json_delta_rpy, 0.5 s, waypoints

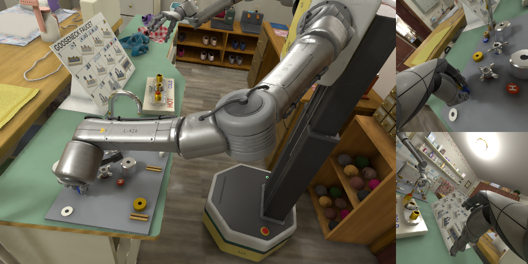R 698 -208 1031, 27 55 -79, 35 71 62, 104, tips 9 -10 133, 25 112 135, 6 113 135, -11 113 131. L 623 603 873, 0 0 -100, -88 47 0, 12, tips 16 -36 134, 25 -64 135, 7 -64 136, -11 -43 67. Base. Camera 266 935 1479, 11 -75 -66, -96 -25 12

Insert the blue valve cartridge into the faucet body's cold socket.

{"right": {"position": {"x": 0.2, "y": 0.2, "z": -0.1}, "rotation": {"roll": 0.1, "pitch": 0.0, "yaw": 0.0}, "thumb": {"thumb_x": 0.0, "thumb_y": 0.1, "thumb_z": 0.0}, "index": {"index_x": 0.0, "index_y": -0.1, "index_z": 0.0}, "middle": {"middle_x": 0.1, "middle_y": -0.1, "middle_z": 0.0}, "ring": {"ring_x": 0.0, "ring_y": -0.1, "ring_z": 0.0}}, "left": {"position": {"x": 0.5, "y": 0.1, "z": 23.8}, "grip": 0.00, "thumb": {"thumb_x": 0.5, "thumb_y": -10.4, "thumb_z": -3.4}, "index": {"index_x": -1.0, "index_y": 5.2, "index_z": -1.9}, "middle": {"middle_x": -0.9, "middle_y": 6.2, "middle_z": -3.2}, "ring": {"ring_x": 0.0, "ring_y": -1.3, "ring_z": -6.1}}, "base": {"forward": 0.2, "left": -0.7, "turn_left": 0.0}}
